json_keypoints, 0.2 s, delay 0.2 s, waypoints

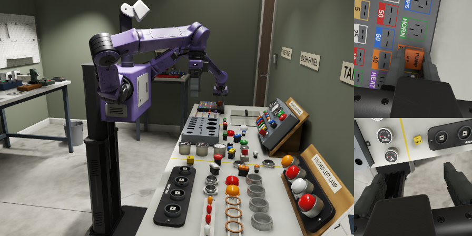R 430 -311 304, 0 0 -100, 0 -100 0, 94. L 515 551 63, 0 43 -90, 100 0 0, 27. Base. Camera 535 -1384 520, -16 94 -29, 99 17 1
{"right": {"points": [429.6, -310.7, 424.2, 429.6, -253.7, 304.2, 429.7, -367.7, 304.2]}, "left": {"points": [515.1, 499.5, 171.2, 538.5, 550.8, 62.7, 491.7, 550.7, 62.7]}, "base": [0.0, 0.0, 0.000]}

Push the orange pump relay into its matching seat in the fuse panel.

{"right": {"points": [430.7, -309.9, 423.9, 430.6, -253.0, 303.8, 430.7, -367.0, 304.0]}, "left": {"points": [515.6, 500.1, 153.8, 525.2, 550.5, 44.8, 505.2, 550.6, 44.9]}}
